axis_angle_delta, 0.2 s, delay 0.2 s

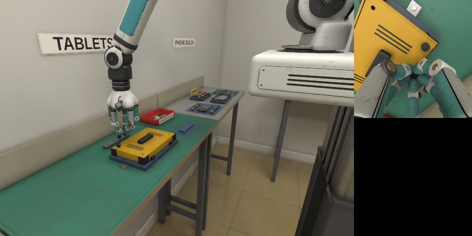R 589 109 97, 0 0 -100, 95 -32 0, 9, tips 0 -11 146, 12 -4 145, 7 12 147, -7 11 146, -11 -3 146. Base. Camera 105 640 401, 43 -83 -35, -89 -46 1

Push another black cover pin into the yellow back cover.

position: -8.6 3.1 -0.3; rotation: 0.24 0.97 -0.10 0.3; gripper: 2.6; thumb: 0.0 2.6 -2.0; index: -3.4 1.2 -3.1; middle: -2.2 -3.3 -3.4; ring: 2.1 -2.9 -3.1; little: 3.4 1.1 -3.1
base: 0.0 0.0 0.0
